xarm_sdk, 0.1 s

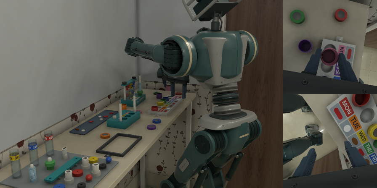R 270 0 102, -1 0 -100, 98 19 -1, 64. L 504 -131 94, 25 -40 -88, -85 -53 0, 37. Base. Camera -983 1131 557, 79 -56 -26, -58 -81 -1
right.set_servo_cartesian([269.7, 0.3, 102.0, -179.6, 0.1, 101.0])
right.set_gripper_position(494)
left.set_servo_cartesian([503.8, -131.1, 93.8, 179.9, -28.4, -58.2])
left.set_gripper_position(288)
base.move(0.0, 0.0, 0.0)

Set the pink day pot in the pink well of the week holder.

right.set_servo_cartesian([269.6, 0.5, 102.0, -179.6, 0.0, 101.0])
left.set_servo_cartesian([506.5, -147.9, 76.7, 180.1, -28.6, -57.9])
left.set_gripper_position(262)
base.move(0.0, -0.3, 0.0)
